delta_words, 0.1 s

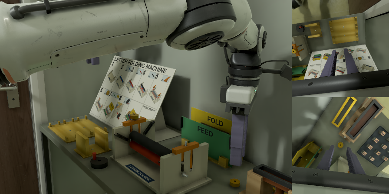R 206 317 656, 0 100 0, -41 1 -91, 40. L -169 157 1010, 0 100 0, -58 0 82, 24. Base. Camera 1140, 0 27 96, 100 0 0

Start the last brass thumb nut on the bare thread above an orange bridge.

R left 1 down 15 L right 0 B500500500
